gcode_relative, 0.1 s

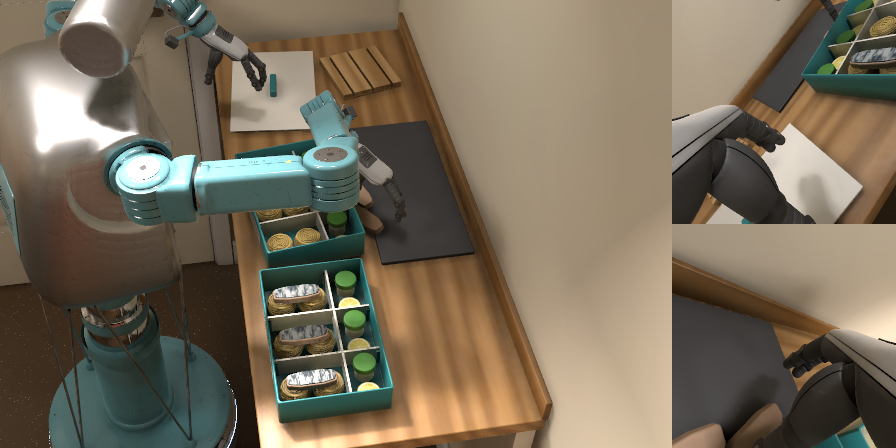R 525 -220 65, 5 -11 -99, 44 -89 12, 96, tips 15 -10 124, 21 104 125, 4 103 125. L 398 216 117, 1 0 -100, -82 57 0, 96, tips 15 11 123, 21 -103 125, 4 -105 125. Base. Camera -163 -1390 1386, 32 62 -71, 89 -45 0

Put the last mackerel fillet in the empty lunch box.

T1 G91 G1 X-2.3 Y2.4 Z-0.3 A-0.2 B-0.1 C-4.0 S96.0
